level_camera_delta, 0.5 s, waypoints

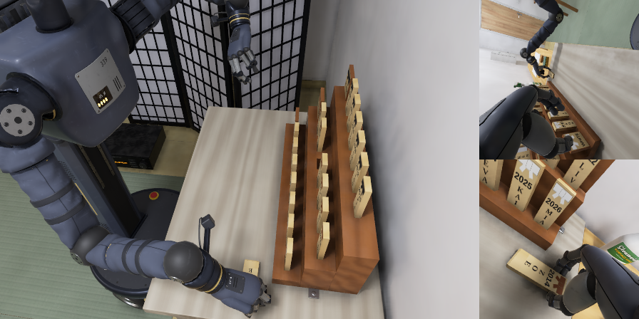R -23 770 252, 2 100 1, 98 -2 -17, 33, tips 15 23 124, 24 71 125, 7 71 125, -10 40 65, -21 39 59. L 5 588 848, 48 84 -24, 45 0 89, 44, tips 15 -17 124, 24 -76 125, 7 -76 125, -9 -40 66, -21 -39 59. Base. Camera 1585, -4 76 65, 100 5 0

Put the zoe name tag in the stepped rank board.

R499494501497498498483t502529490i498486496m499487495r500500496l500501497 L500500500t500500500i500500500m500500500r500500499l500500500 B500500500
